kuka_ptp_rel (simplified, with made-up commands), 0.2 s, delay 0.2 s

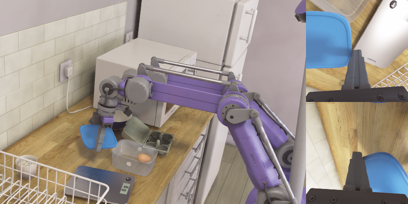R joints -24 42 78 -1 48 -67, 688 147 1015, 50 26 -82, -86 8 -50, 0. L joints 9 27 82 -6 76 41, 566 302 1011, 7 14 -99, -75 66 4, 0. Torso joints 271. Camera -33 1355 1771, 33 -85 -42, -90 -41 12

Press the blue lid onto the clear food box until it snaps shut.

R: PTP_REL {A1 0.47, A2 -1.60, A3 1.29, A4 5.80, A5 1.94, A6 -10.75}
R: GRIP(0.7)
L: PTP_REL {A1 -1.46, A2 -5.50, A3 2.57, A4 -1.07, A5 1.20, A6 9.97}
